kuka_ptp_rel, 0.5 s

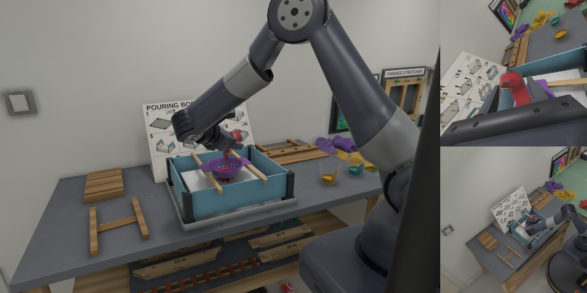R joints -47 43 84 -64 83 153, 505 192 180, 55 -72 -43, -83 -39 -40, 57. Torso joints 499. Base. Camera -238 467 443, 90 -28 -34, -31 -95 -4

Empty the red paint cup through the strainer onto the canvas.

PTP_REL {A1 -2.82, A2 5.74, A3 -2.41, A4 -6.61, A5 9.35, A6 0.51}
GRIP(54.9)
